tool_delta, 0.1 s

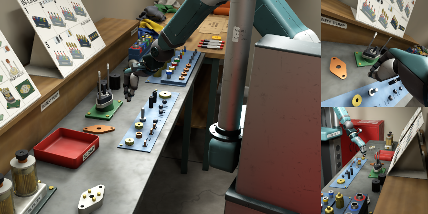R -93 566 1291, -19 98 -8, -53 -4 85, 0, tips 16 39 124, 17 55 125, 6 45 62. Base. Camera 1472, 1 42 91, 100 -3 0

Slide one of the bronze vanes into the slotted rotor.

R510518480500500500500t502510497i502490496m500500500 B500500500
